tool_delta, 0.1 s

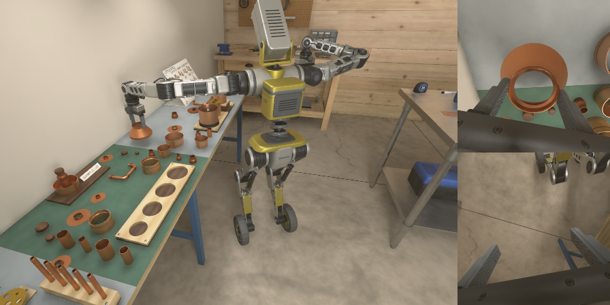R 451 443 1446, 0 100 0, -96 0 -28, 110. L -522 598 1162, -1 100 -1, 85 1 -52, 74. Base. Camera 720, -1 57 82, 100 2 0

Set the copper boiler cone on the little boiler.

R500500500 L532519468500501500486 B500500500
